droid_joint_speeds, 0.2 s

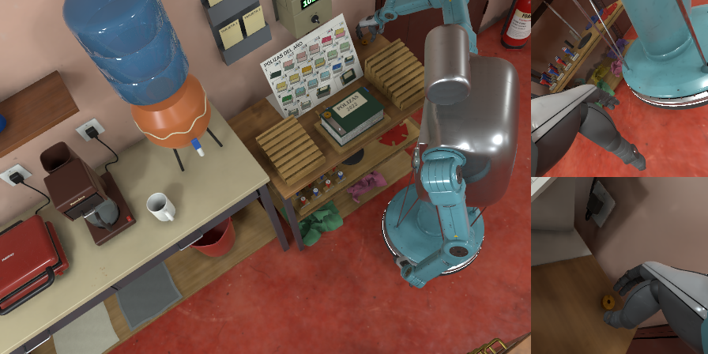R joints 57 86 -79 76 81 -22 20, 454 -640 765, 0 0 -100, 93 -36 0, 42, tips 15 18 124, 24 75 126, 7 76 126. L joints -17 14 8 52 83 -39 -127, 104 322 407, -8 12 -99, -57 81 14, 96, tips 15 12 123, 21 -106 124, 4 -106 125. Torso joints 241. Base. Camera 210 914 2327, 28 -41 -87, -94 -28 -17

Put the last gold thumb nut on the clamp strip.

[-0.06, -0.21, -0.02, -0.26, 0.10, 0.09, -0.14, 0.56, 0.000, 0.000, 0.000, 0.000, 0.000, 0.000, 0.000, 0.000, 0.000, 0.00, 0.00, 0.00, 0.01, -0.01, 0.00, 0.01, 0.00, 0.000, 0.000, 0.000, 0.000, 0.000, 0.000, 0.000, 0.000, 0.000, 0.000, 0.000, 0.000, 0.00]
